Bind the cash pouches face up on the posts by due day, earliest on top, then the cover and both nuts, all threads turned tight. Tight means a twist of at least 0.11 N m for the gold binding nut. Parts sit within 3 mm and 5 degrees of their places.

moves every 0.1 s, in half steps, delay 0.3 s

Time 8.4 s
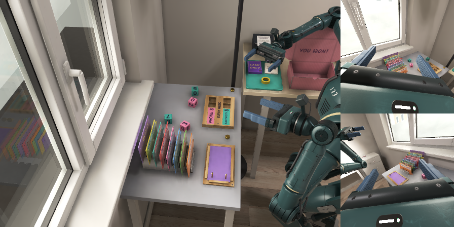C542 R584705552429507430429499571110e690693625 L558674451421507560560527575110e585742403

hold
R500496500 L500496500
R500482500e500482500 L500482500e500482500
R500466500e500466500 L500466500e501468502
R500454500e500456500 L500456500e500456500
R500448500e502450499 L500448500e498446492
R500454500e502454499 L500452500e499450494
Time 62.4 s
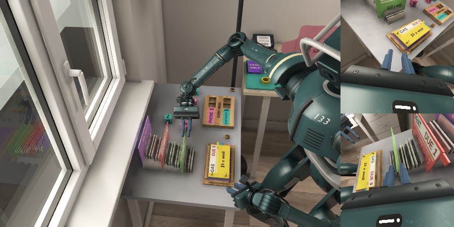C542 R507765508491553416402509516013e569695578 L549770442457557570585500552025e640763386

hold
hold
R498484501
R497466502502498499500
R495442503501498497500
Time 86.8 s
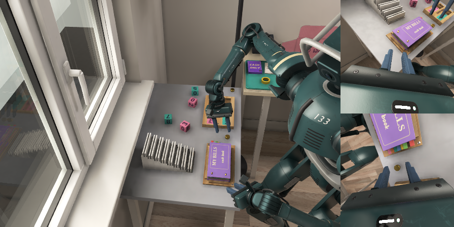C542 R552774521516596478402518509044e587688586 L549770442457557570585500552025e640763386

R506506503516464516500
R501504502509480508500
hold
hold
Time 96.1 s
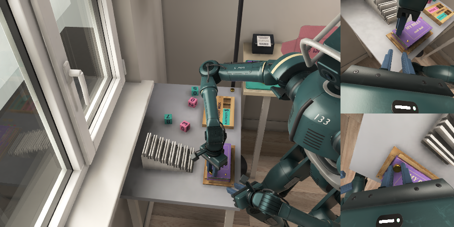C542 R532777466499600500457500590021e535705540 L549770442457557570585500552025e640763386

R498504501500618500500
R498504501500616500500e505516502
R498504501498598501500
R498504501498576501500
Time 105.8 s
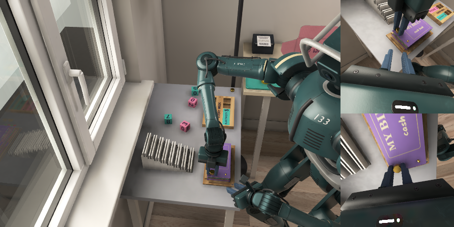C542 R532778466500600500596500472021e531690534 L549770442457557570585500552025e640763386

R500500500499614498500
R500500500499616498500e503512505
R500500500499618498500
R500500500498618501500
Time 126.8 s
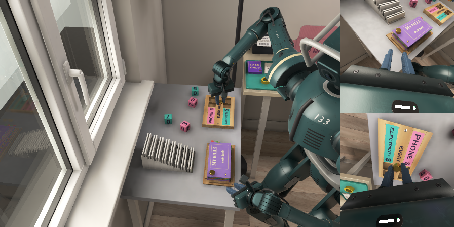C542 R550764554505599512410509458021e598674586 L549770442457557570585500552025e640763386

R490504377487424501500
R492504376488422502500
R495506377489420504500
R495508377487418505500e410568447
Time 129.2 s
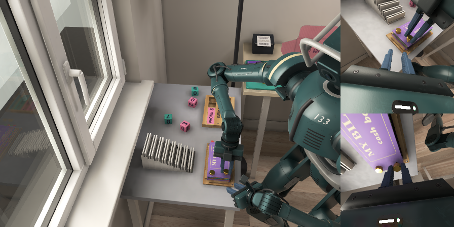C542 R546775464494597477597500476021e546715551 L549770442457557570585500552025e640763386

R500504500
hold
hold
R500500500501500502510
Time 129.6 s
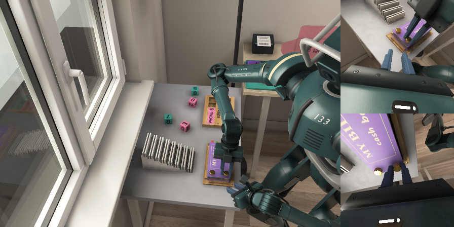C542 R546776464494597477597500476021e546716551 L549770442457557570585500552025e640763386

hold
R500500500
hold
R500500500502500499500
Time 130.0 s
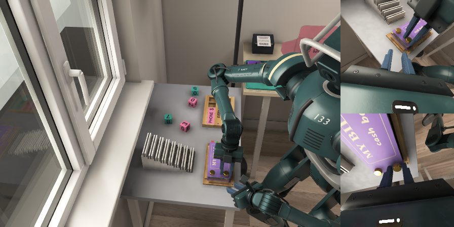C542 R546777464494597477597500476030e546716551 L549770442457557570585500552025e640763386

R500502500511498496500
R498502501524498493500
R498502501531498494500
R501502502528498493480
R501502502518498495500
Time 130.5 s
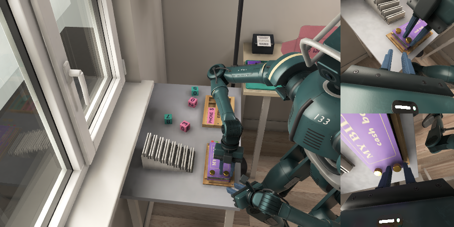C542 R546777464496598483597500477030e543716546 L549770442457557570585500552025e640763386

R500500500
hold
R500500500500506500500
R500500500500530500500
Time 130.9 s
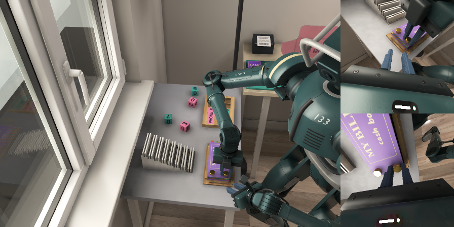C542 R546777464500600500598500478021e539717539 L549770442457557570585500552025e640763386

R500500500500560500500
R500500500500586500500
R500500500500606500500
R500500500500616500500
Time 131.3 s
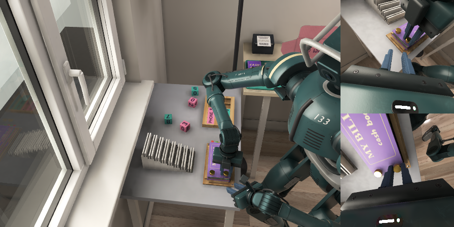C542 R546777464500600500593500463021e540718539 L549770442457557570585500552025e640763386

R500500500498616501500
R500500500497618499500
R500500500499618498500
R500500500499616498500
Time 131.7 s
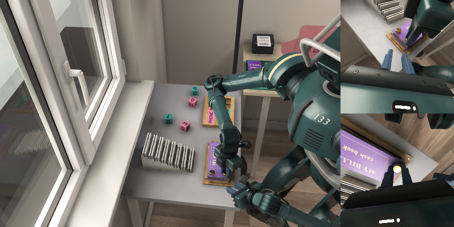C542 R546777464500600501537501407021e543723539 L549770442457557570585500552025e640763386

R500500500498618501500
R500500500498616501500
R500500500497618499500
R500500500499618498500
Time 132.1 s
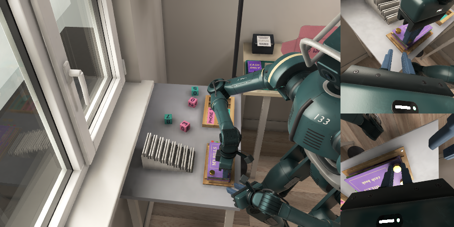C542 R546777464500600501451501413021e546729538 L549770442457557570585500552025e640763386

R500500500500616500500e512516498
R500500500500616500500e503502501
R500500500500618500500e500500500
R500500500500618500500e500500500
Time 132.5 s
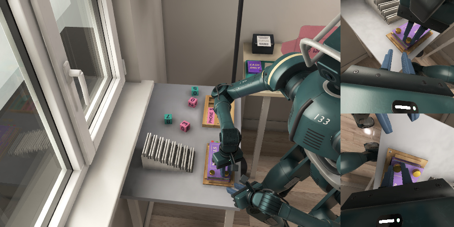C542 R546777464501600500401501484020e550735538 L549770442457557570585500552025e640763386

R500500500498616501500e501500502
R500500500497616499500e504506500
R500500500499618498500e501502502
R500502500499618498500e503504498
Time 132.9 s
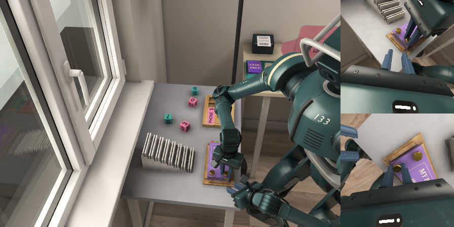C542 R547777464500600500425500566020e551735538 L549770442457557570585500552025e640763386

R498502501500618500500e504504500
R498500501500618500500e498498501
R498500501499614498500e500500500
R498500501497598499500e498498501
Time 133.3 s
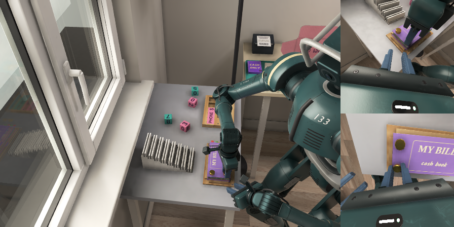C542 R547777464500600500505500600020e551736538 L549770442457557570585500552025e640763386

R498502501498574501500
R498500501500544500500
hold
hold
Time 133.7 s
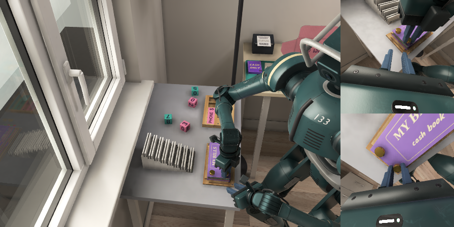C542 R546777464500600499574500567020e551736538 L549770442457557570585500552025e640763386

hold
R498500501501496502510
R498500501501490502500
R500500500500466500500
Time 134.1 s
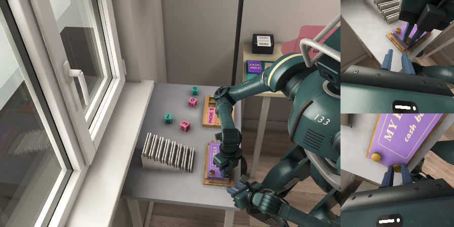C542 R546777464500600499582500557020e552737538 L549770442457557570585500552025e640763386

R502500499500438500500
R500500500500412500500e480470505
R500500500500392500500
R500500500501384502500
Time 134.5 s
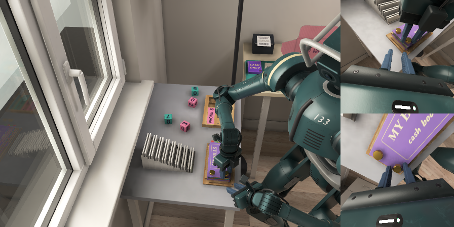C542 R546777464500600500565500576030e550735538 L549770442457557570585500552025e640763386

R500500500501384502500
R500500500502384499500
R500500500502382499500
R500500500500382500500
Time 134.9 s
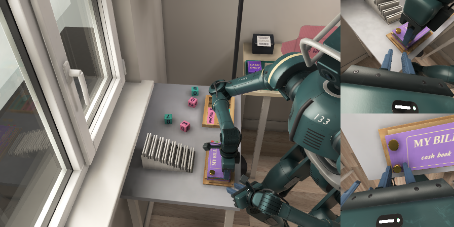C542 R546777464500600500486500599030e545728539 L549770442457557570585500552025e640763386

R500500500500382500500
R502500499500382500500
R500500500501382502500
R500500500501382502500
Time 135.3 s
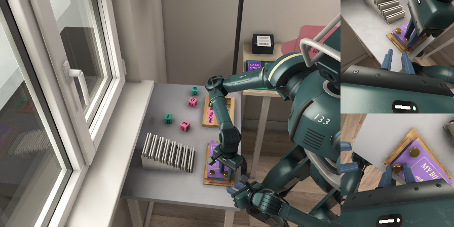C542 R546777464501600500414501551030e542722539 L549770442457557570585500552025e640763386

R500500500500384500500
R500500500500382500500e485468497
R500500500500384500500
R500498500502382499500
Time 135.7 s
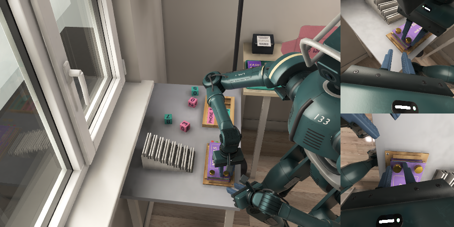C542 R546777464500600500407500464030e539716538 L549770442457557570585500552025e640763386

R500500500501382502500
R502500499500384500500
R501500502502384499500
R500500500501382502500
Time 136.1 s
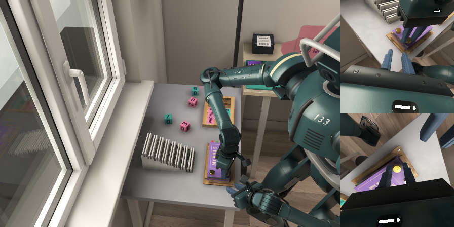C542 R546777464500600500469500405030e536710537 L549770442457557570585500552025e640763386

R500500500501382502500
R500500500500384500500
R500500500500388500480
R500500500501402502500
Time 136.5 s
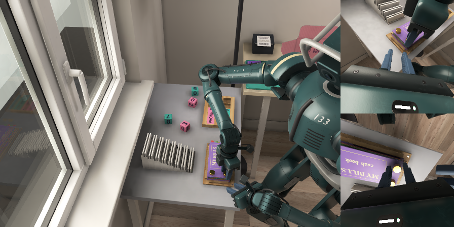C542 R546777464499600500555501417030e534705536 L549770442457557570585500552025e640763386

R500500500501430502500
R499500498500488500500
R500500500500546500500e500502500
R500500500499586498500
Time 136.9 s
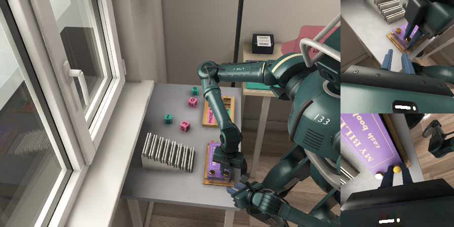C542 R546777464499600500596501473020e533701535 L549770442457557570585500552025e640763386

R500500500499608498500
R500500500499616498500
R500500500499618498500
R500500500499618498500
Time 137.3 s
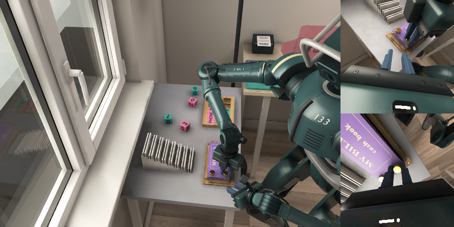C542 R546777464499600500568501426020e533704535 L549770442457557570585500552025e640763386

R500500500497616499500
R500500500497616499500
R500500500498616501500
R500500500498618501500
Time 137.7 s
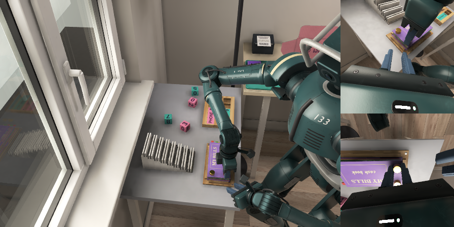C542 R546777464500600501484501401020e535710537 L549770442457557570585500552025e640763386

R500500500497618499500e510518506
R500500500497618499500
R500500500500618500500
R500500500500618500500
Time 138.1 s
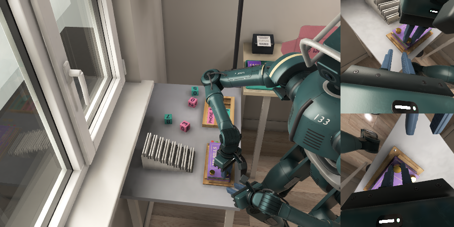C542 R547777464501600500413501450020e538715538 L549770442457557570585500552025e640763386

R500500500500618500500
R500500500500616500500
R500500500498616501500
R500500500497618499500
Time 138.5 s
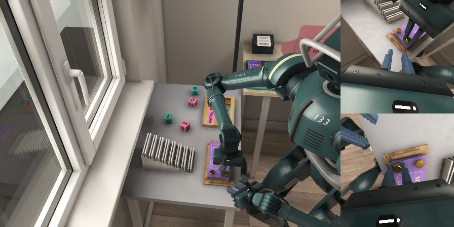C542 R546777464500600500407500537020e541720539 L549770442457557570585500552025e640763386

R500500500499618498500
R500500500499618498500
R500500500497618499500
R500500500498618501500e520524498
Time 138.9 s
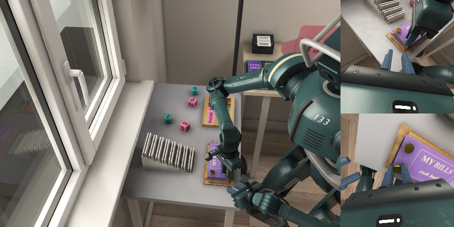C542 R546777464500600500470500595020e545727539 L549770442457557570585500552025e640763386

R500500500499614498511
R500500500497598499500
R500502500498570501500
R500502500500512500500
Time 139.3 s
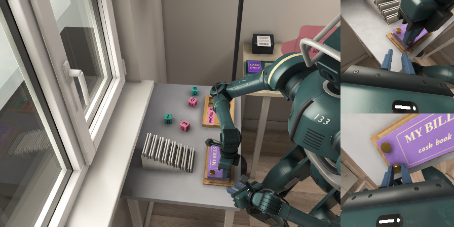C542 R546777464500600500555500583020e549733538 L549770442457557570585500552025e640763386

R500500500500454500500
R500500500501414502500
R500500500501392502500
R499498498500384500500
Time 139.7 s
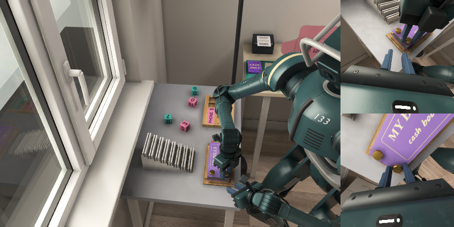C542 R546778464500600499565501576031e550734538 L549770442457557570585500552025e640763386

R500498500502382499500
R500500500503382501500
R500500500501382502500
R500500500500382500500
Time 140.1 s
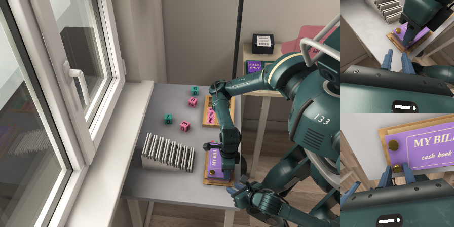C542 R546777464500600500486500599031e545727539 L549770442457557570585500552025e640763386

R500500500500382500500
R500500500500382500500
R502500499500384500500
R500500500500384500500
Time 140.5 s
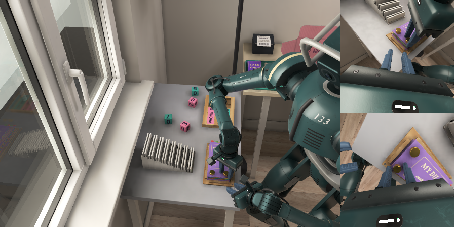C542 R546778464500600500414500551031e542721539 L549770442457557570585500552025e640763386

R500500500501382502500e484470495
R500500500501382502500
R500500500500382500500
R500500500502384499500
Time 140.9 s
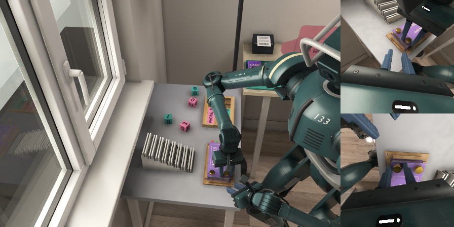C542 R546778464500600500407500464031e538716538 L549770442457557570585500552025e640763386

R500500500503384501500
R502500499500382500500
R500500500500382500500
R500500500501382502500
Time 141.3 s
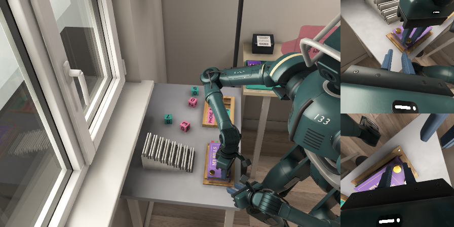C542 R546778464500600501469501405031e536710537 L549770442457557570585500552025e640763386

R500500500501382502500
R500498500500384500500
R500498500502386499479
R500500500503402501500e491476492
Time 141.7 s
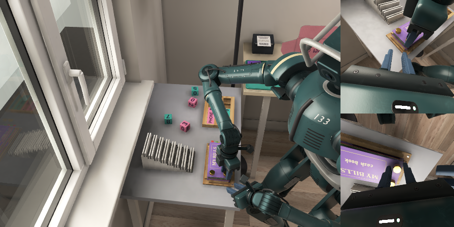C542 R546778464499600500555501416031e534705536 L549770442457557570585500552025e640763386

R500500500500426500500
R500500500500458500500
hold
hold
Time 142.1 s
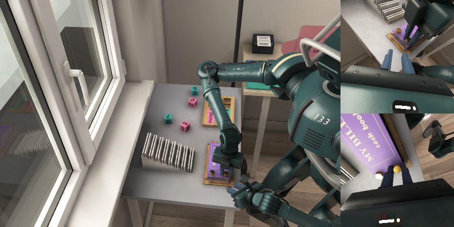C542 R546778464500600500597500475021e532701534 L549770442457557570585500552025e640763386

hold
hold
R500500500500530500500
R500500500500564500500
R500500500500590500500
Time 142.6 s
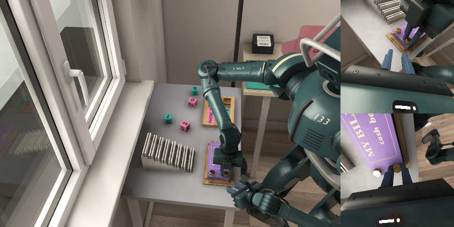C542 R546778464500600500598500481020e532700534 L549770442457557570585500552025e640763386

R500500500499606498500
R500500500497614499500
R500500500498616501500
R500500500499616498500e507518505
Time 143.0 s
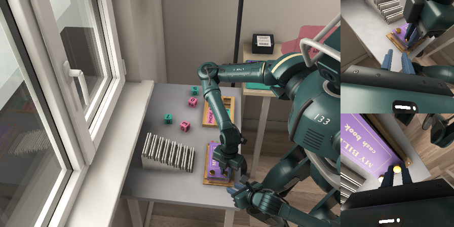C542 R546778464500600501567501426020e534704535 L549770442457557570585500552025e640763386

R500500500499618498500
R500500500500618500500
R500500500498618501500
R500500500497618499500
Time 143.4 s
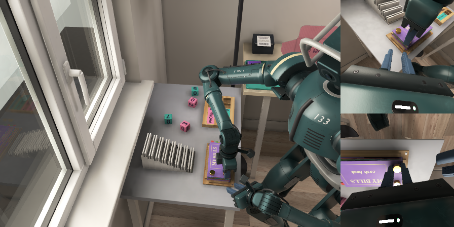C542 R546778464500600501485501401020e535709537 L549770442457557570585500552025e640763386

R500500500497618499500
R500500500500618500500
R500500500500616500500
R500500500497616499500e511518503
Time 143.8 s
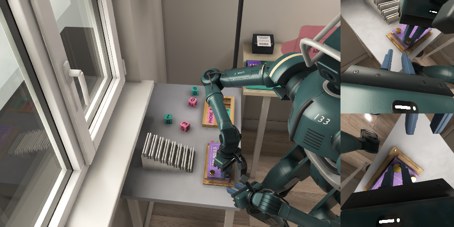C542 R546778464500600500413500451020e538715538 L549770442457557570585500552025e640763386

R500500500497618499500
R500500500500618500500
R500500500500616500500
R500500500499618498500
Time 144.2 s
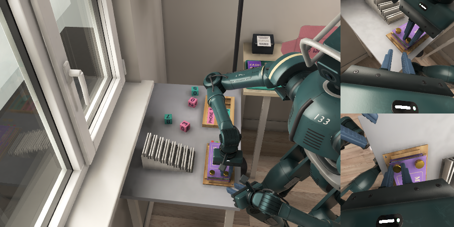C542 R546778464500600499407501537020e541720539 L549770442457557570585500552025e640763386

R500500500499618498500
R500502500500618500500
R500502500498618501500
R500500500497618499500
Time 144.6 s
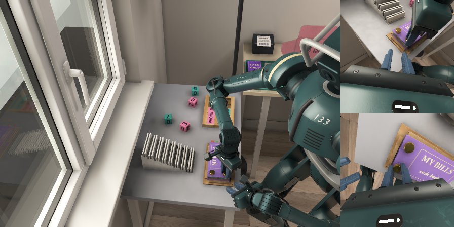C542 R546778464500600500470500595020e544726539 L549770442457557570585500552025e640763386

R500500500499614498511
R500500500499598498500
R498500501498570501500e511512499
R500502500500512500500
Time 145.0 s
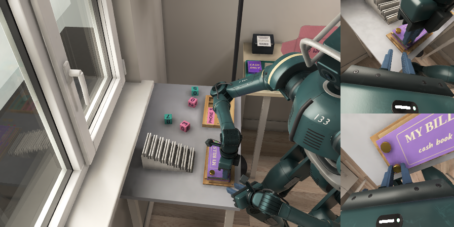C542 R546778464500600500555500583021e549733538 L549770442457557570585500552025e640763386

R500500500500454500500
R499500498500414500500
R502500499500390500500
R502500499500384500500
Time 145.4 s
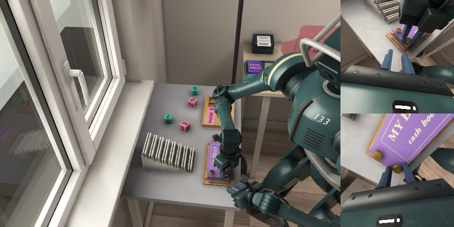C542 R546778464500600500566500575031e550734538 L549770442457557570585500552025e640763386

R500500500501382502500
R500500500501382502500
R500498500500382500500
R500498500500382500500
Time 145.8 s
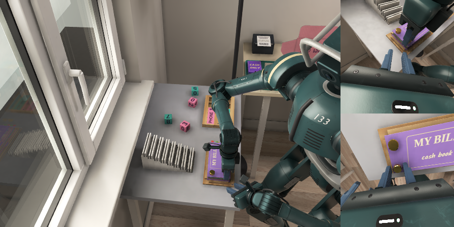C542 R546778464500600500486500599031e545727539 L549770442457557570585500552025e640763386

R500500500501382502500
R500500500501382502500
R500500500502382499500
R500500500502384499500
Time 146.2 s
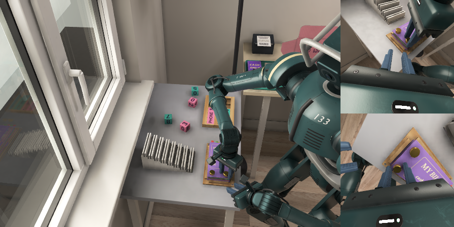C542 R546778464500600500414500551031e542721539 L549770442457557570585500552025e640763386

R500500500500384500500
R500498500500384500500e486470496
R500498500500382500500
R500500500501382502500
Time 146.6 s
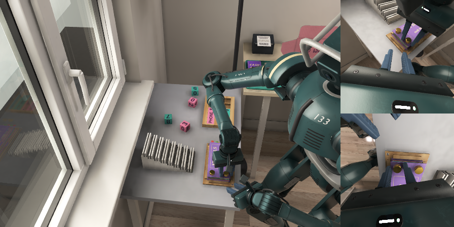C542 R546778464500600500406500465031e539716538 L549770442457557570585500552025e640763386

R500502500501382502500
R502500499500382500500
R500498500500384500500
R500498500500382500500
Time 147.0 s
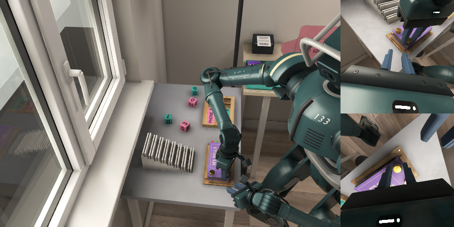C542 R546778464500600500470500405031e536710537 L549770442457557570585500552025e640763386

R500500500503382501500
R500500500501382502500
R500500500500386500479
R500500500500402500500e491472492
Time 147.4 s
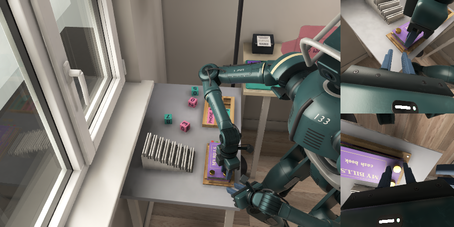C542 R546778464500600500555500416031e534705536 L549770442457557570585500552025e640763386

R500500500501430502500
R500500500501488502500
R500500500500546500500
R500500500499586498500
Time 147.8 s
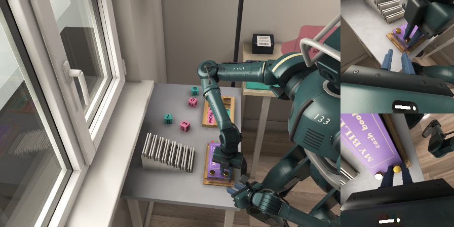C542 R546778464500600500596500473021e532700534 L549770442457557570585500552025e640763386

R500500500500608500500
R500500500500614500500
R500500500499616498500
R500500500499618498500
